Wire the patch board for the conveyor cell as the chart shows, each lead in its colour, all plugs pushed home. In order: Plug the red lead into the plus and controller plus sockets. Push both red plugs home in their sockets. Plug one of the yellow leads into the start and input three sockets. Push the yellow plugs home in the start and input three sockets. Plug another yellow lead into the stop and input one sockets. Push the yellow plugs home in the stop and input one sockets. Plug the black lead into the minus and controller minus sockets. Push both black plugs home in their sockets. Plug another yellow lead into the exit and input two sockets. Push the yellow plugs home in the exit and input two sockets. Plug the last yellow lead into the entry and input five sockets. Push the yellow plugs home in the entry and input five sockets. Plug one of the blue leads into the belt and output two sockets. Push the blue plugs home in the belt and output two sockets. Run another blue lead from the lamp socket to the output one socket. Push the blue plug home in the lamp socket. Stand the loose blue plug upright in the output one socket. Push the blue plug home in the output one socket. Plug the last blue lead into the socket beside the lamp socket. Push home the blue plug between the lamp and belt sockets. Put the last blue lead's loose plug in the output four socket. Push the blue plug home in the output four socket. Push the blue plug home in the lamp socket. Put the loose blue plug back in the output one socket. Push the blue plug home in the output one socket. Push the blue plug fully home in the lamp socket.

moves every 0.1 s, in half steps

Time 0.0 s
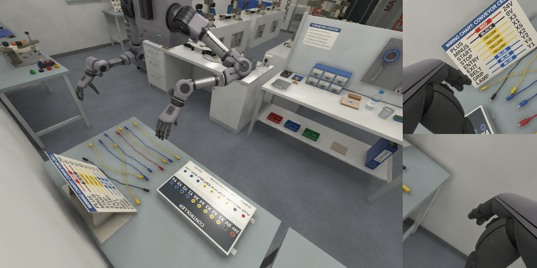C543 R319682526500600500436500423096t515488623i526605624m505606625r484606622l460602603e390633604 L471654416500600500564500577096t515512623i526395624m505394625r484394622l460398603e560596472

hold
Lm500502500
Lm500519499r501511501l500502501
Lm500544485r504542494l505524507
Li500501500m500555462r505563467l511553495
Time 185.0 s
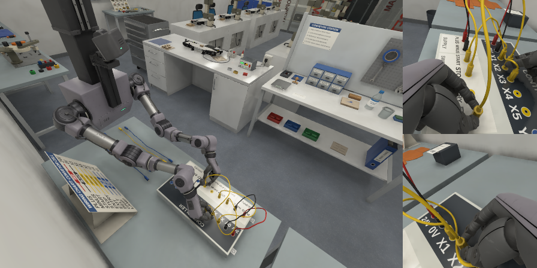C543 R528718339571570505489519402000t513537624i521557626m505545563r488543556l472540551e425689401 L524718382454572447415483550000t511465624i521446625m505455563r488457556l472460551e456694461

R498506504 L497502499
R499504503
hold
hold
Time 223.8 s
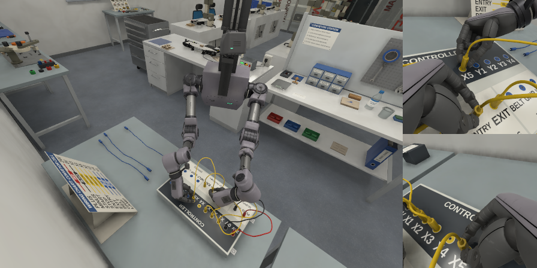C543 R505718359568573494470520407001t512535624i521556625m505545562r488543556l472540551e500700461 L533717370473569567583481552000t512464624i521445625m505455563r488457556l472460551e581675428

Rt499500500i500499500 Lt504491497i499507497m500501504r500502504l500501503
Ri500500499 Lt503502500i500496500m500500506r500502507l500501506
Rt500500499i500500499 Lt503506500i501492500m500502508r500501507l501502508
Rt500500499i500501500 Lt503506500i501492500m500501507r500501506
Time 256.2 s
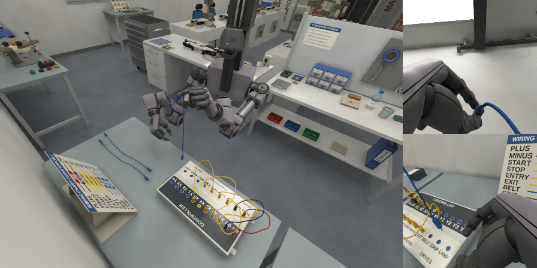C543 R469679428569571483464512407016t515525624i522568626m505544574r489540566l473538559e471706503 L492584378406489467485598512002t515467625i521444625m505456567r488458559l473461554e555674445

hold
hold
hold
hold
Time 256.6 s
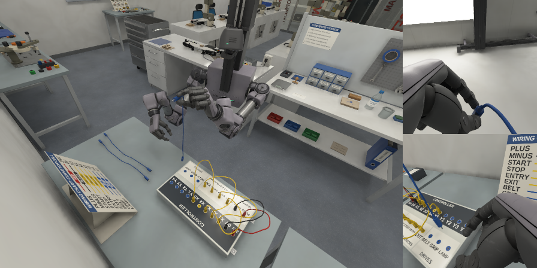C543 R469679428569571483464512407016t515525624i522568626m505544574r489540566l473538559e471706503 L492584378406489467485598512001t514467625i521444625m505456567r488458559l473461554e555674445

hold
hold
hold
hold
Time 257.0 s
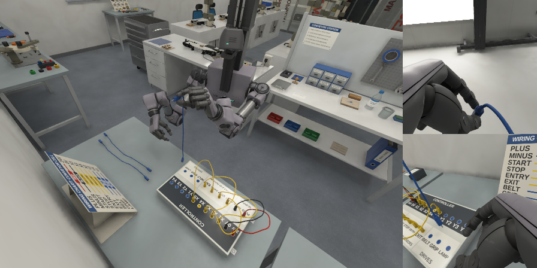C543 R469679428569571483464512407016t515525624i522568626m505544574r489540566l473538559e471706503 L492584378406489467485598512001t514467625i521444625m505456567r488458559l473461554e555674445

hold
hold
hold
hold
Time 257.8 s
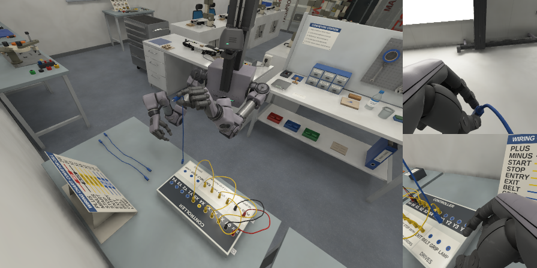C543 R469679428569571483464512407016t515525624i522568626m505544574r489540566l473538559e471706503 L492584378406489467485598512001t514466625i521444625m505456567r488458559l473461554e555674445

hold
hold
hold
hold
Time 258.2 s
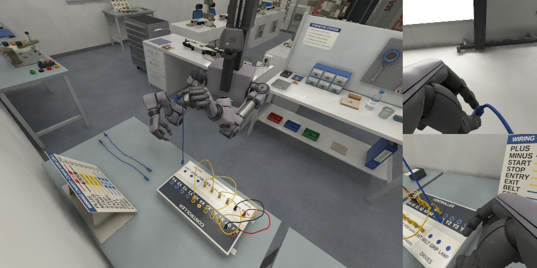C543 R469679428569571483464512407016t515525624i522568626m505544574r489540566l473538559e471706503 L492584378406489467485598512001t514466625i521444625m505456567r488458559l473461554e555674445

hold
hold
hold
hold
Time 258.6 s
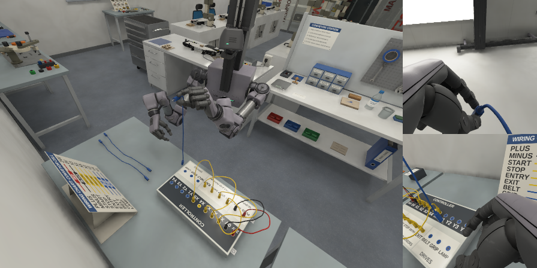C543 R469679428569571483464512407016t515525624i522568626m505544574r489540566l473538559e471706503 L492584378406489467485598512001t514466625i521444625m505456567r488458559l473461554e555674445

hold
hold
hold
hold
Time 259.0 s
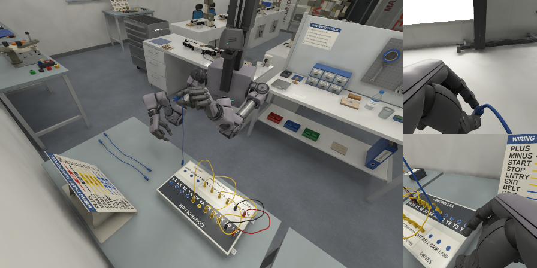C543 R469679428569571483464512407016t515525624i522568626m505544574r489540566l473538559e471706503 L492584378406489467485598512001t514466625i521444625m505456567r488458559l473461554e555674445

hold
hold
hold
hold
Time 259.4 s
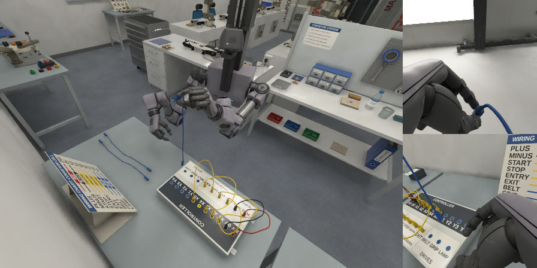C543 R469679428569571483464512407016t515525624i522568626m505544574r489540566l473538559e471706503 L492584378406489467485598512001t514466625i521444625m505456567r488458559l473461554e555674445

hold
hold
hold
hold
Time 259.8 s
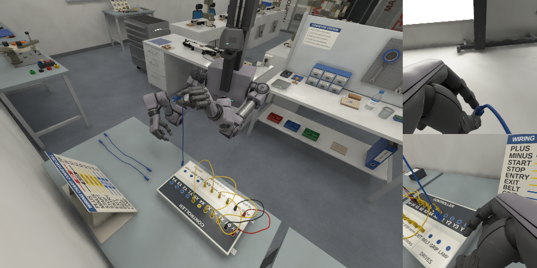C543 R469679428569571483464512407016t515525624i522568626m505544574r489540566l473538559e471706503 L492584378406489467485598512001t514466625i521444625m505456567r488458559l473461554e555674445

hold
hold
hold
hold
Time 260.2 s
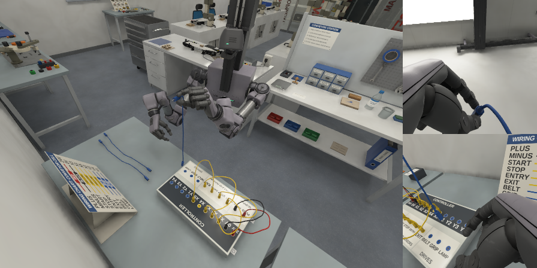C543 R469679428569571483464512407016t515525624i522568626m505544574r489540566l473538559e471706503 L492584378406489467485598512001t514466625i521444625m505456567r488458559l473461554e555674445

hold
hold
hold
hold
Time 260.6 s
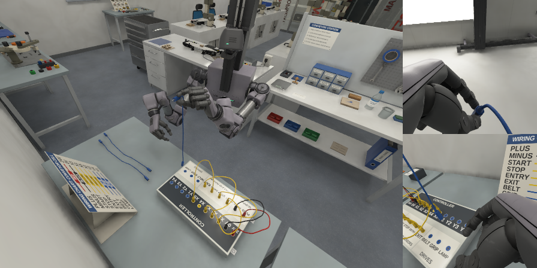C543 R469679428569571483464512407016t515525624i522568626m505544574r489540566l473538559e471706503 L492584378406489467485598512001t514466625i521444625m505456567r488458559l473461554e555674445

hold
hold
hold
hold
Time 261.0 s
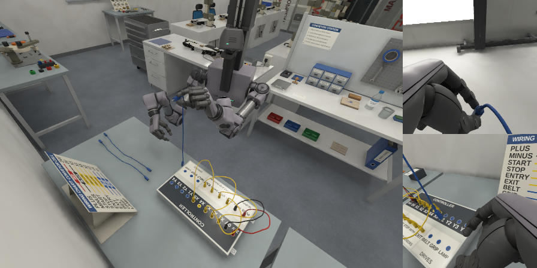C543 R469679428569571483464512407016t515525624i522568626m505544574r489540566l473538559e471706503 L492584378406489467485598512001t514466624i521444625m505456567r488458559l473461554e555674445

hold
hold
hold
hold
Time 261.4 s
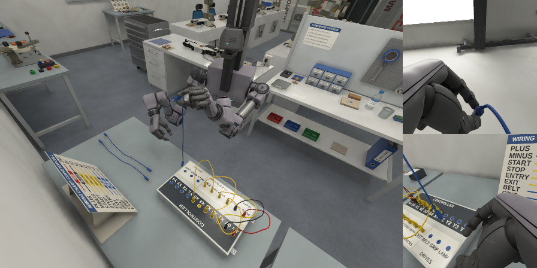C543 R469679428569571483464512407016t515525624i522568626m505544574r489540566l473538559e471706503 L492584378406489467485598512001t514466624i521444625m505456567r488458559l473461554e555674445

hold
hold
hold
hold
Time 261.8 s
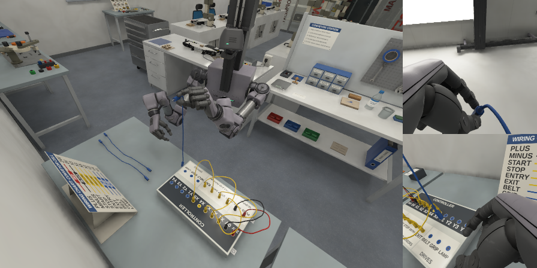C543 R469679428569571483464512407016t515525624i522568626m505544574r489540566l473538559e471706503 L492584378406489467485598512001t514466624i521444625m505456567r488458559l473461554e555674445

hold
hold
hold
hold
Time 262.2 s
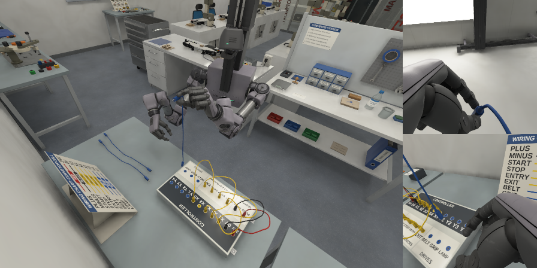C543 R469679428569571483464512407016t515525624i522568626m505544574r489540566l473538559e471706503 L492584378406489467485598512001t514466624i521444625m505456567r488458559l473461554e555674445

hold
hold
hold
hold
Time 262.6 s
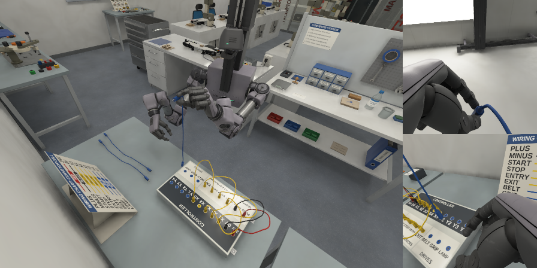C543 R469679428569571483464512407016t515525624i522568626m505544574r489540566l473538559e471706503 L492584378406489467485598512001t514466624i521444625m505456567r488458559l473461554e555674445

hold
hold
hold
hold
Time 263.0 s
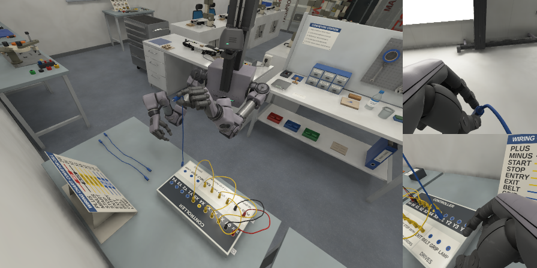C543 R469679428569571483464512407016t515525624i522568626m505544574r489540566l473538559e471706503 L492584378406489467485598512001t514466624i521444625m505456567r488458559l473461554e555674445

hold
hold
hold
hold
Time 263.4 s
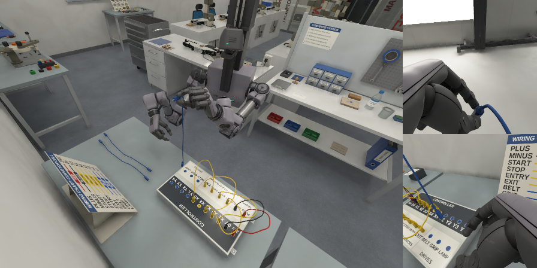C543 R469679428569571483464512407016t515525624i522568626m505544574r489540566l473538559e471706503 L492584378406489467485598512001t514466624i521444625m505456567r488458559l473461554e555674445

hold
hold
hold
hold
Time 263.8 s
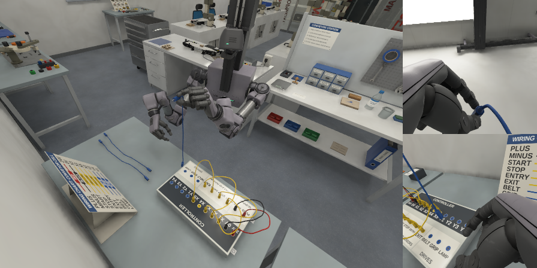C543 R469679428569571483464512407016t515525624i522568626m505544574r489540566l473538559e471706503 L492584378406489467485598512001t514466624i521444625m505456567r488458559l473461554e555674445

hold
hold
hold
hold
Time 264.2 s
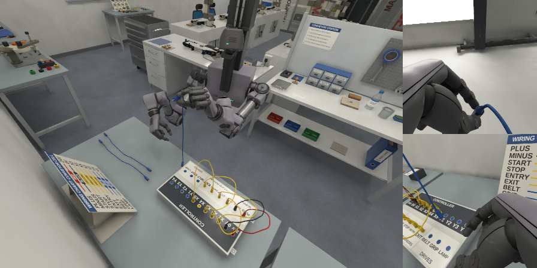C543 R469679428569571483464512407016t515525624i522568626m505544574r489540566l473538559e471706503 L492584378406489467485598512001t514466624i521444625m505456567r488458559l473461554e555674445

hold
hold
hold
hold
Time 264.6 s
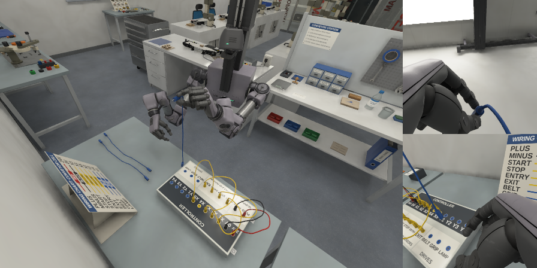C543 R469679428569571483464512407016t515525624i522568626m505544574r489540566l473538559e471706503 L492584378406489467485598512001t514466624i521444625m505456567r488458559l473461554e555674445

hold
hold
hold
hold
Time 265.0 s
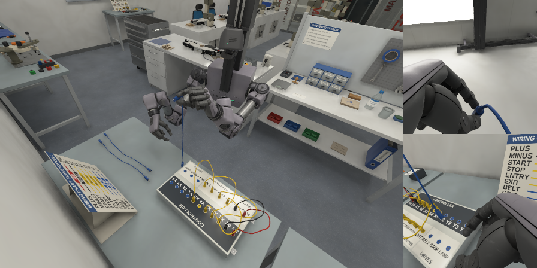C543 R469679428569571483464512407016t515525624i522568626m505544574r489540566l473538559e471706503 L492584378406489467485598512001t514466624i521444625m505456567r488458559l473461554e555674445

hold
hold
hold
hold
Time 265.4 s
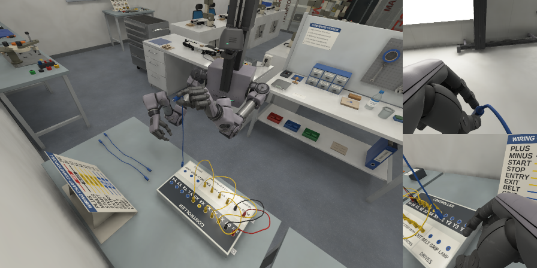C543 R469679428569571483464512407016t515525624i522568626m505544574r489540566l473538559e471706503 L492584378406489467485598512001t514466624i521444625m505456567r488458559l473461554e555674445

hold
hold
hold
hold
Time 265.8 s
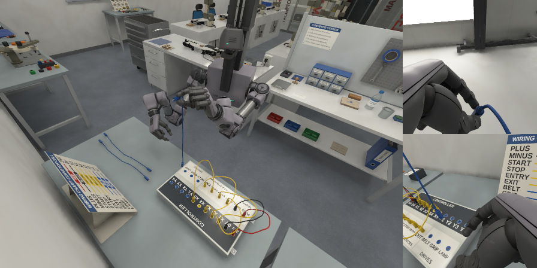C543 R469679428569571483464512407016t515525624i522568626m505544574r489540566l473538559e471706503 L492584378406489467485598512001t514466624i521444625m505456567r488458559l473461554e555674445

hold
hold
hold
hold
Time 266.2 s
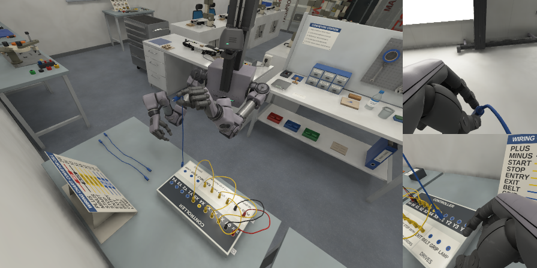C543 R469679428569571483464512407016t515525624i522568626m505544574r489540566l473538559e471706503 L492584378406489467485598512001t514466624i521444625m505456567r488458559l473461554e555674445

hold
hold
hold
hold
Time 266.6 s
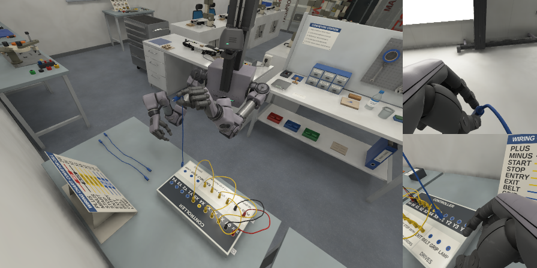C543 R469679428569571483464512407016t515525624i522568626m505544574r489540566l473538559e471706503 L492584378406489467485598512001t514466624i521444625m505456567r488458559l473461554e555674445

hold
hold
hold
hold
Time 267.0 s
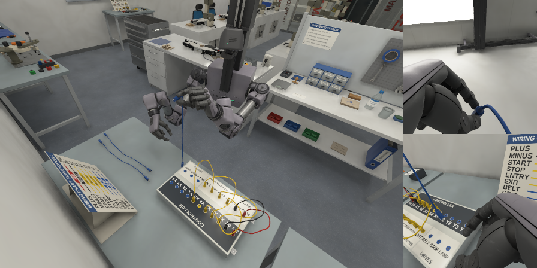C543 R469679428569571483464512407016t515525624i522568626m505544574r489540566l473538559e471706503 L492584378406489467485598512001t514466624i521444625m505456567r488458559l473461554e555674445

hold
hold
hold
hold
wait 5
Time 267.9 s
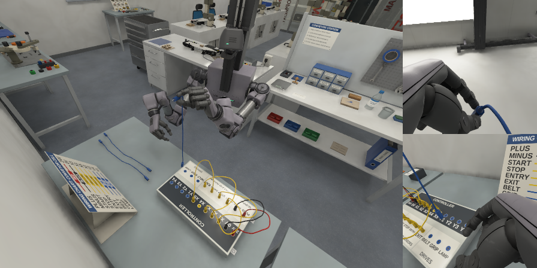C543 R469679428569571483464512407016t515525624i522568626m505544574r489540566l473538559e471706503 L492584378406489467485598512001t514466624i521444625m505456567r488458559l473461554e555674445

hold
R501500497
R508506483
R518514462499498503500 Lt503495498
R531522436502496506500 L502500499
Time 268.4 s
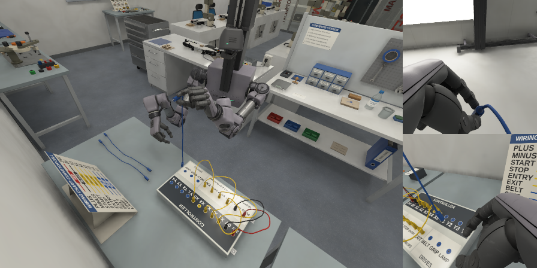C543 R471681423568571483465512407016t515525624i522568626m505544574r489540566l473538559e475706500 L491584378406489467485598512001t514467624i521444625m505456567r488458559l473461554e555674445

R539528421502496506500
R543530413503496508500
R541532414503496508500
R543532413503496508500
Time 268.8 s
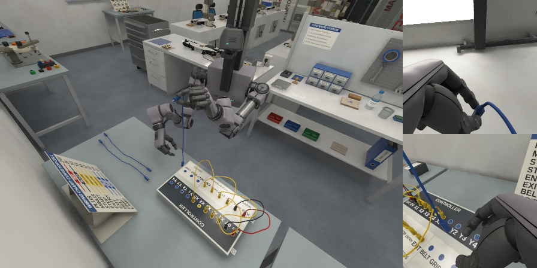C543 R479687406565575488468513406016t515525624i522568626m505544574r489540566l473538559e489700489 L492584378406489467485598512002t515467624i521444625m505456567r488458559l473461554e555674445

R543532416502498506500
R540524434501500504500
R535516455
R528510477
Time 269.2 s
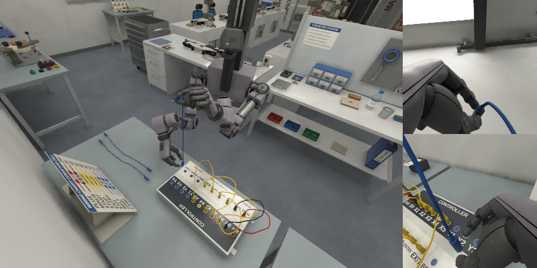C543 R487691394564576489468513406016t515525624i522568626m505544574r489540566l473538559e498695483 L492584378406489467485598512002t515467624i521444625m505456567r488458559l473461554e555674445

R519504489
R512502497
hold
Lt501494499
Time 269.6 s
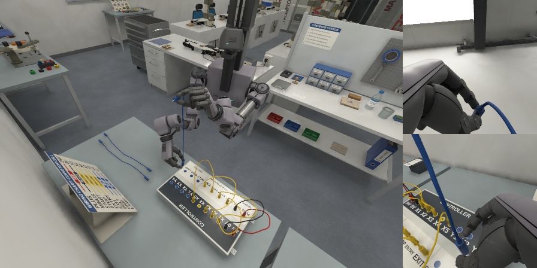C543 R489692393564576488468512406016t515525624i522568626m505544574r489540566l473538559e500695482 L492584378406489467485598512001t515467624i521444625m505456567r488458559l473461554e555674444

hold
hold
hold
hold
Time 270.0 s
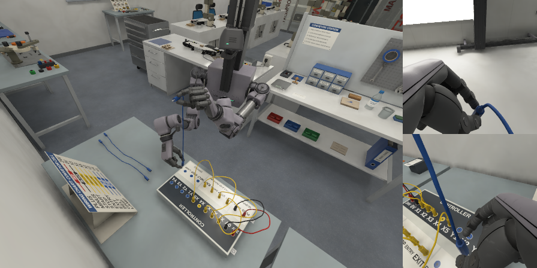C543 R489692393564576488468512406016t515525624i522568626m505544574r489540566l473538559e500695482 L492584378406489467485598512001t514467624i521444625m505456567r488458559l473461554e555674444

hold
hold
hold
hold
